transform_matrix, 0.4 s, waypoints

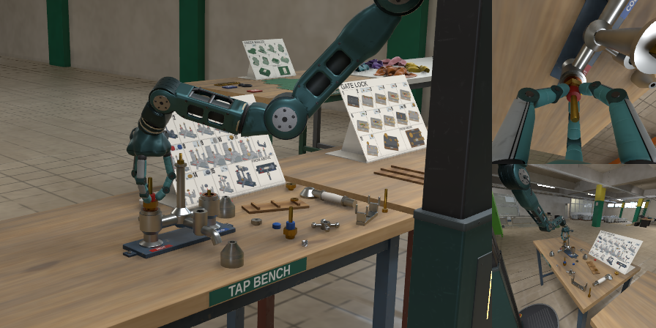R 519 290 993, -5 2 -100, -100 0 5, 19, tips 0 -17 151, 15 9 153, -16 9 153. Base. Camera -798 1283 1465, 69 -68 -24, -70 -71 1
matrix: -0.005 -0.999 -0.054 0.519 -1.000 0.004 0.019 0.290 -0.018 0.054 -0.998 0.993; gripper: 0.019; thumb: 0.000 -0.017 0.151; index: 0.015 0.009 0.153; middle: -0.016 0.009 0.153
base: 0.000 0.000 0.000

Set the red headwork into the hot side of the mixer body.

matrix: -0.005 -0.999 -0.051 0.520 -1.000 0.004 0.017 0.290 -0.017 0.051 -0.999 0.991; gripper: 0.042; thumb: 0.000 -0.032 0.153; index: 0.028 0.015 0.153; middle: -0.027 0.016 0.153
